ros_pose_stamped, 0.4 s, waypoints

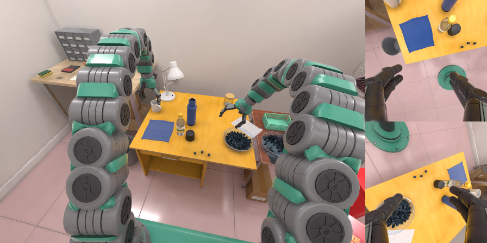R 689 -139 346, -4 45 -89, 34 85 41, 94, tips 0 -56 146, 12 54 147, -12 54 147. L 706 323 416, 0 1 -100, -30 -95 -1, 94, tips 0 56 146, 12 -55 147, -12 -55 147. Camera 30 14 942, 70 13 -70, 17 -98 0
right_pose: {position: {x: 0.6891, y: -0.1390, z: 0.3457}, orientation: {x: -0.163, y: -0.958, z: -0.226, w: 0.062}}
right_gripper: {position: 0.0935}
right_thumb: {thumb_x: 0.0000, thumb_y: -0.0562, thumb_z: 0.1460}
right_index: {index_x: 0.0115, index_y: 0.0544, index_z: 0.1469}
right_middle: {middle_x: -0.0115, middle_y: 0.0544, middle_z: 0.1469}
left_pose: {position: {x: 0.7065, y: 0.3230, z: 0.4161}, orientation: {x: -0.988, y: 0.154, z: 0.003, w: 0.003}}
left_gripper: {position: 0.0942}
left_thumb: {thumb_x: 0.0000, thumb_y: 0.0559, thumb_z: 0.1462}
left_index: {index_x: 0.0115, index_y: -0.0553, index_z: 0.1470}
left_middle: {middle_x: -0.0115, middle_y: -0.0553, middle_z: 0.1470}

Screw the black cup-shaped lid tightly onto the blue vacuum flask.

right_pose: {position: {x: 0.7395, y: -0.1166, z: 0.3144}, orientation: {x: -0.303, y: -0.877, z: -0.361, w: 0.096}}
right_gripper: {position: 0.0854}
right_thumb: {thumb_x: 0.0000, thumb_y: -0.0548, thumb_z: 0.1462}
right_index: {index_x: 0.0115, index_y: 0.0538, index_z: 0.1470}
right_middle: {middle_x: -0.0115, middle_y: 0.0538, middle_z: 0.1470}
left_pose: {position: {x: 0.7412, y: 0.2381, z: 0.3817}, orientation: {x: -0.949, y: 0.317, z: -0.001, w: 0.002}}
left_gripper: {position: 0.0851}
left_thumb: {thumb_x: 0.0000, thumb_y: 0.0547, thumb_z: 0.1453}
left_index: {index_x: 0.0115, index_y: -0.0535, index_z: 0.1458}
left_middle: {middle_x: -0.0115, middle_y: -0.0535, middle_z: 0.1458}
